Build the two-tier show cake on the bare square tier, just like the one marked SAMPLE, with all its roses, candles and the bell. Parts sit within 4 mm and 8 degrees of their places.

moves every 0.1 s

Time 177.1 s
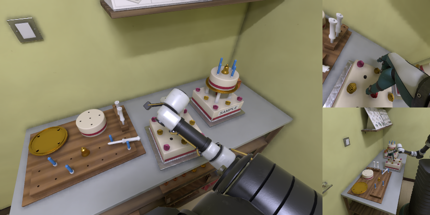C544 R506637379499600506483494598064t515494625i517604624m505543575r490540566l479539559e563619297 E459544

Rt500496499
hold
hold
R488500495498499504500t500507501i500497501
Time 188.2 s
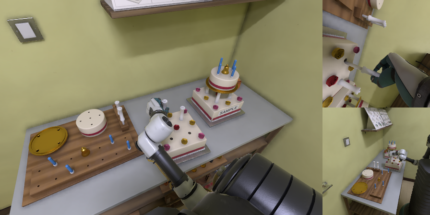C544 R504625378554541573418506557006t515531624i516558626m506545563r490543556l478542550e539634272 E459544

hold
R499498499t502512496i502487495m500500499
R499493499t502512497i502488496
R498488499
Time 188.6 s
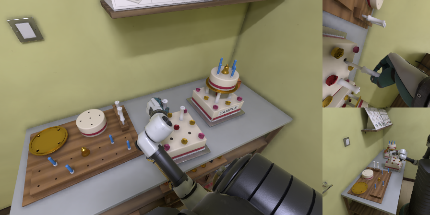C544 R504623378554541573418506557006t516530624i516558625m506545562r490543556l478542550e539634272 E459544

R498489499
hold
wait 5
R498499500
R497498501
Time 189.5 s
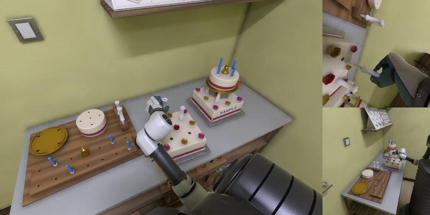C544 R504622378554541573418506557006t516531625i516558626m506545562r490543556l478542550e538634273 E459544

R497499502500500501500
R498502501
R499504500
R499505499
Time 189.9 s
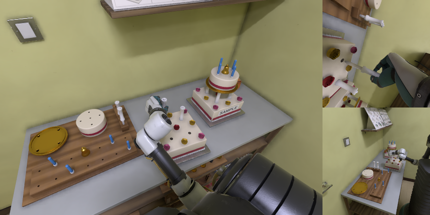C544 R503623378554541573418505557006t516531625i516558626m506545562r490543556l478542550e538634273 E459544

R499505499
R499505499
R499505499
R499505499
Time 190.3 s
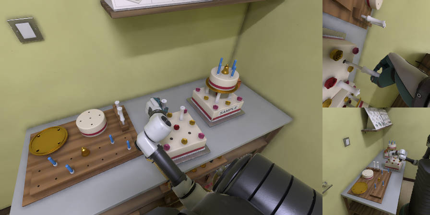C544 R503625379554541574418505557006t516531625i516558626m506545562r490543556l478542550e538634272 E459544

R499499499500500500500t502514496i502486495m500500501
Rt503517494i503482493
hold
hold
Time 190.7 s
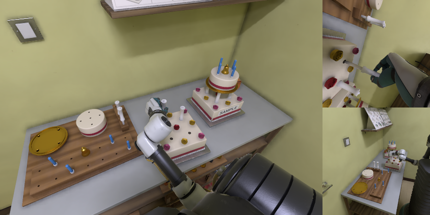C544 R503625379554541574418504557006t516531624i516558626m506545563r490543556l478542550e538634272 E459544

Rt503517495
hold
hold
R500496499499500499500t503521493i504479491
R500491499t503523492i504477490
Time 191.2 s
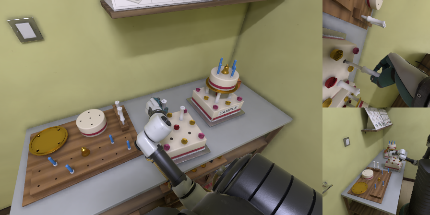C544 R503624378554541573418506557005t517531624i516558626m506545563r490543556l478542550e538634273 E459544

R500489500t503520493i504479491
Rt502513496i501486495m500500499
R499497499500501500500t502511497i499487495
hold
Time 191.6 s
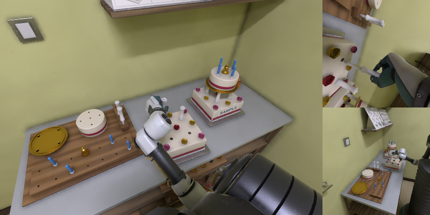C544 R503622378554541573418506558006t517531624i516558626m506545562r490543556l478542550e537634274 E459544

Ri501488496
hold
hold
hold
R498498500
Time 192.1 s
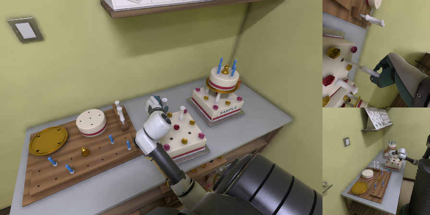C544 R503622378555542573419506558006t518530624i516558626m506545562r490543556l478542550e537634274 E459544

R497499500
R497501499500500501500
R498503499
R499505499
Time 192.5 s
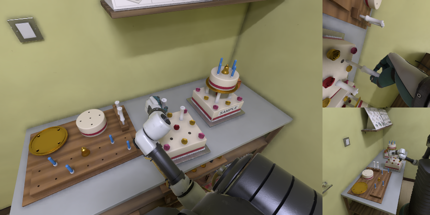C544 R503623378554542573418505558006t518531624i516558626m506545562r490543556l478542550e536634273 E459544

R500505499
R500505499
R499505499
R499506499t501513496i502486495m500500501
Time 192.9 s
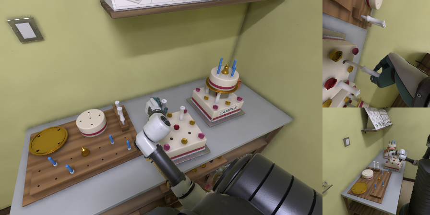C544 R503625379554541573418504558006t516531624i516558626m506545562r490543556l478542550e537635273 E459544

R499498500t502516495i503483493
Rt503517495i503482493
hold
Ri503483494
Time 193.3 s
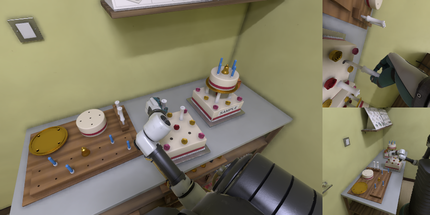C544 R503625379554542573419505558006t517531624i516558625m506545563r490543556l478542550e537635273 E459544

R499499498
hold
R499497499t501512497i502488496
R499492499501499500500
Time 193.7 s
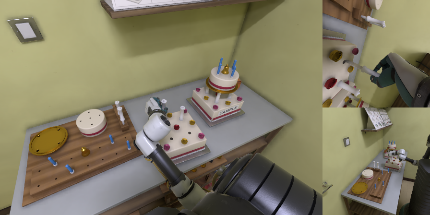C544 R503625378554542573419505558006t517531624i516558626m506545563r490543556l478542550e537635273 E459544

R499487499
hold
R499495499
hold
hold
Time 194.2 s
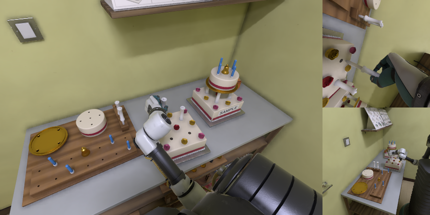C544 R503622378553541574418504557006t517530625i516558626m506545563r490543556l478542550e537634273 E459544

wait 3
R500499499
R500500499499500499500
R500501498498500499500
R500502499498500499500
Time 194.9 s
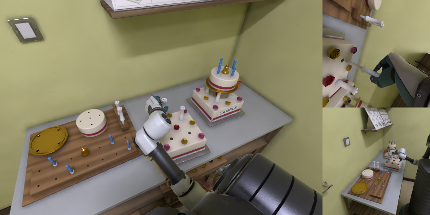C544 R503622378554542573418506557006t517530625i516558626m506545563r490543556l478542550e537634274 E459544

R501502499498500500500
R501501499498500500500
hold
hold
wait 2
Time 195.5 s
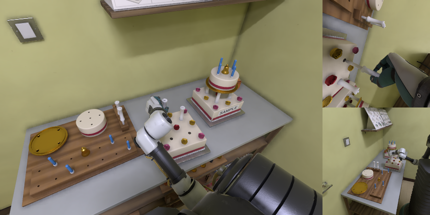C544 R504623378554544572418507557006t517530625i516558626m506545563r490543556l478542550e537634274 E459544

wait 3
R499500499
R499502499
R500505499
R500505499
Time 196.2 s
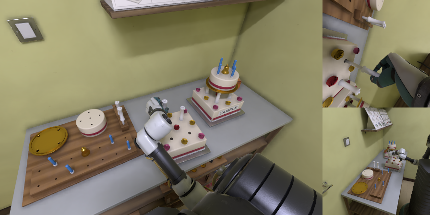C544 R504625378554544572418507557006t517530625i516558626m506545563r490543556l478542550e538634274 E459544

R499505499500500499500
R499505499
R499505499
R499505499
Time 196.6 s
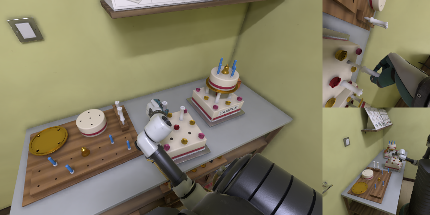C544 R504627378554543572418508557006t517530625i516558626m506545563r490543556l478542550e538634272 E459544

R499505499
R499505499
R499504499t500512496
R499504499
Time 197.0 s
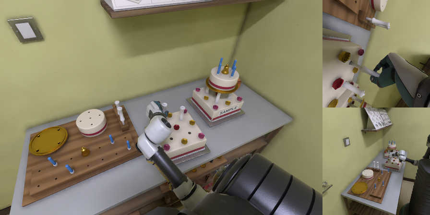C544 R504630378554543572418508557006t517530624i516558626m506545563r490543556l478542550e539635271 E459544

R499505499
R500505499
R500505499
R499505500
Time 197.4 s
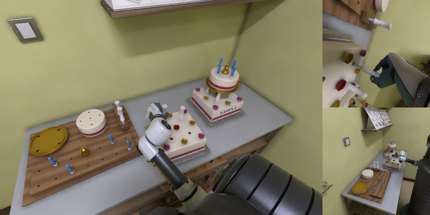C544 R504633378554543572418508557006t517530624i516558626m506545563r490543556l478542550e540635270 E459544

R499505500
R499504499
R499504499
R499505499
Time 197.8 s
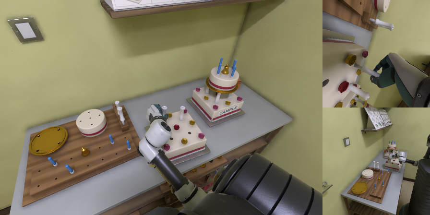C544 R504635378554543572418508557006t517530624i516558626m506545563r490543556l478542550e540635270 E459544

R499505499
R499505499
R499504499
R500505500
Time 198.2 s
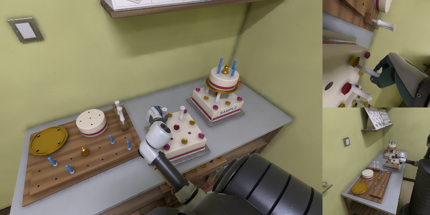C544 R504637378554544572418508557006t517530624i516558626m506545563r490543556l478542550e540635269 E459544

R500505500
R500505499
R499504499
R499505499
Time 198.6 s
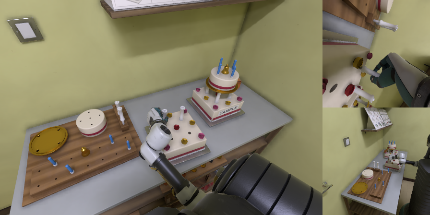C544 R504640378554543572418508557006t517530624i516558626m506545563r490543556l478542550e541635268 E459544

R499505499
R499505499
R499503499
hold
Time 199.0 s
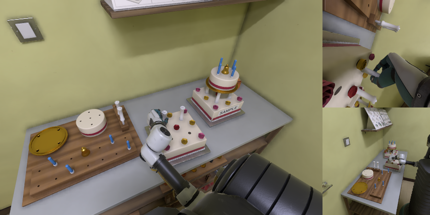C544 R504642378554543572418508557006t517530624i516558626m506545563r490543556l478542550e541635268 E459544

Rt499512497i502487495
R499499500
hold
Rt500510498i502490497
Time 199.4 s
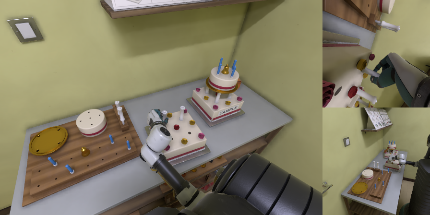C544 R504642378554543572418508557007t516530625i516558625m506545563r490543556l478542550e541635268 E459544

Rt500504499i501496499
Rt500499500i500501500
Rt500497500i499503500
Rt500495500i499505500
Rt499489499i499515499m500500503r500500503l500499501
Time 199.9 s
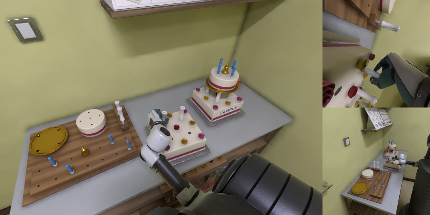C544 R504642378554544572418508557013t516526625i515562626m506545563r490543556l478542551e541635268 E459544

Rt499493500i499512500m500499506r500498506l501498505
Rt499497500i500508500m500499504r501496505l500498504
Rm500499507r500498505l501499506
Rr500501503
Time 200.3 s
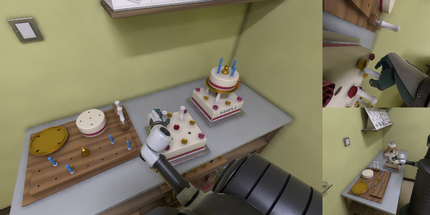C544 R504642378554543572418508557022t515521625i515572626m506544570r490540563l478539556e541635268 E459544

R499498498m500500505r500501503l501500504
R495495494r500500502l500500502
R491491488m500500502
R487489484r500499501
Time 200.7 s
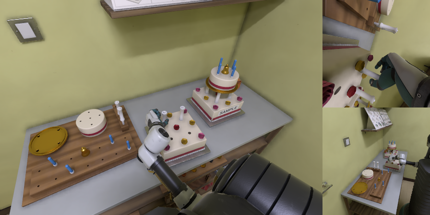C544 R501640375554544572418508557022t515521625i515573626m506543574r490541565l478539559e538635266 E459544

R487489483
R490491488
R495495494
hold
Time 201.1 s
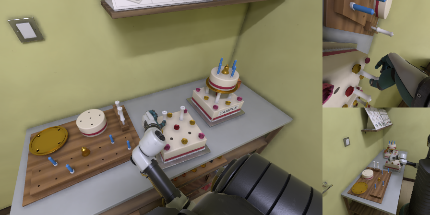C544 R499638371554543572418508557022t515521625i515573626m506543574r490540566l478539559e533636261 E459544

hold
hold
Rt500498501i500504501m500500503
Rt500488501i502512501m499503519
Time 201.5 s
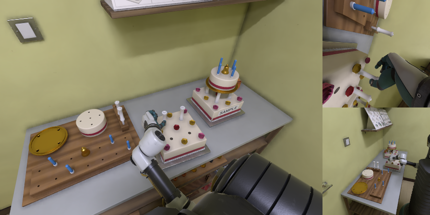C544 R499638371554543572418508557025t515520625i515575626m506543576r490540566l478539559e532636261 E459544

Rt500476500i502524500m498524541
Rt500473499i506525499m499554546
Rt500478497i506517498m501553529
Ri506510498m502537510
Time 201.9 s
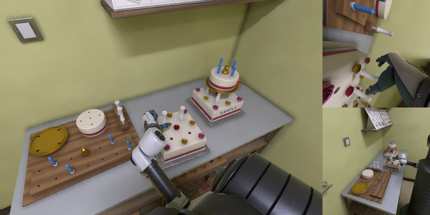C544 R499638371554544572418508557092t515491624i522601626m506594625r490540566l478539559e533636261 E459544

Rm501518500
hold
hold
hold
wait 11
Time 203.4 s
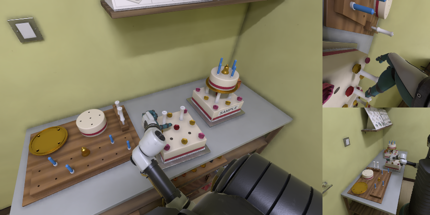C544 R499638371554543572418508557096t515488623i524605624m506606625r490540566l478539559e533636261 E459544

R491490504496500503500t500516502i500489501m500489500
R482481510491499506500t500518502i500488501m500488500
R473479515487497508500i500488500m500488500
R469484517485496509500t500511500i500490500m500488500
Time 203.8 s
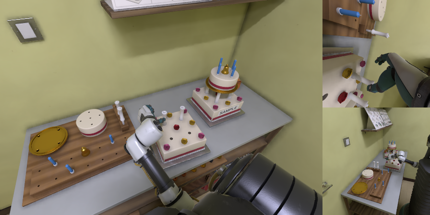C544 R492633375549554568417508555075t515504625i524593626m506595625r490540566l478539559e525635269 E459544

R468487518484496510500t500512500i500489500m500488500
R469489518484497510500t500513500i500488500m500488500
R469490518484497510500t500511500i500489500m500488500
R469491518484497510500t500508500i500489500m500488500
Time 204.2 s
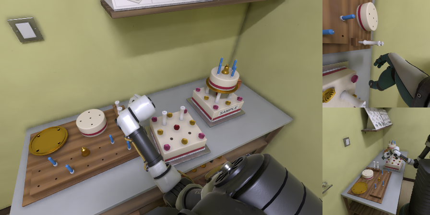C544 R480630382538574555413508549047t515518625i524579626m506580625r490540566l478539559e517630286 E459544

R468493518484496511500t500503499i500497499m500497499
R468494519484496511500t500501500i500496500m500496500
R469494519484497511500t500506498i500496499m500497499
R470495518484497510500t501515497i499491499m500491498r500500497l501500498
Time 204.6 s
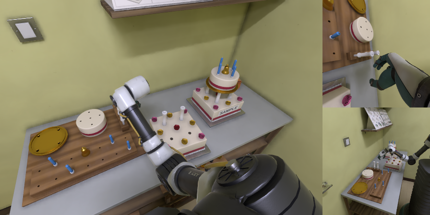C544 R466629389523589538410505543035t515522624i524572625m506573625r490540566l478539559e511621302 E459544

R470496518485497510500t500503500i500499500m500499500r500500501l501500500
R469497518485496511500t501507499i500497500m500497500r500500498l500500499
R469497518485496511500t499491502i501504501m500503502r500500502l500500502
R470499519485497511500
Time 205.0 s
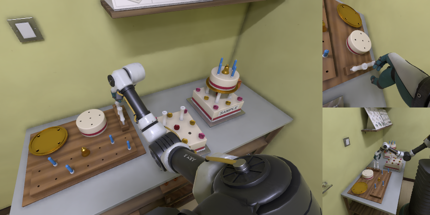C544 R453629396509598518407502537024t516530623i524569625m506569625r490540565l479539558e505609315 E459544

R472502517486497510500
R477504514488498508500t500497500i500501500
R486502508493499505500
hold
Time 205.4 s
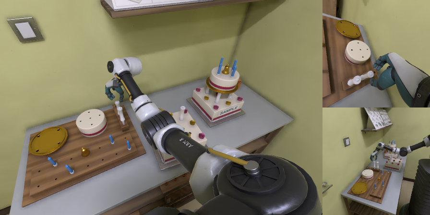C544 R444630401498600500406498535034t515522624i524572625m506571626r490540566l479539560e500595323 E459544

hold
R500498498
hold
hold
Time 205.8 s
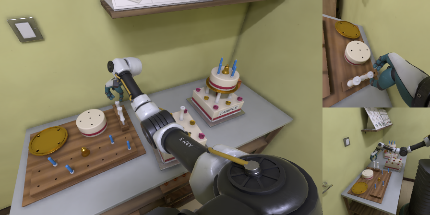C544 R443630402497600501406497535034t515522624i524571625m506571626r490540566l479539560e499595323 E459544

R500510498
R501522498
R501528497
R500523498
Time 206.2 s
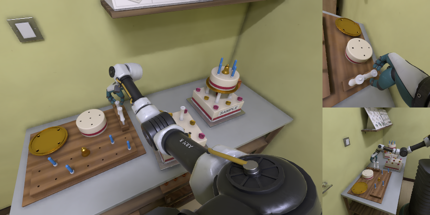C544 R444636402498600500406498535034t515522624i524571625m506571626r490540566l479539560e500597323 E459544

R500518498
R500513498
R500506498
hold
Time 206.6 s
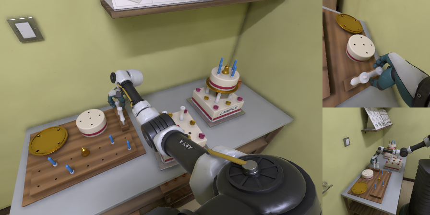C544 R444644401497600501406497535034t515522624i524571625m506571626r490540566l479539560e500598322 E459544

hold
Rt500505500i500495500m500494500
hold
Ri500495500m500494499
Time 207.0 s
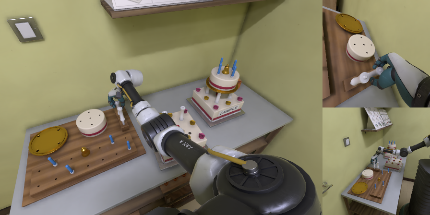C544 R444644402497600501406497535025t515526624i524567625m506566626r490540566l479539560e500598322 E459544

Rt500504500i500495500m500494499
Rt500504500i500495500m500495500
Ri500495500m500496500
Rt500504500i500495500m500496500
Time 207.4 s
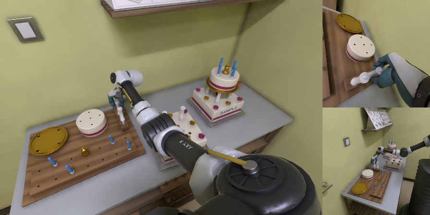C544 R444644401497600501406497535017t515530624i524562625m506561625r490540566l479539560e500598322 E459544

Rt500504500i500495500m500495500
Rt500504500i500494500
Rt500499500i499499500m500495500
Rm500497500
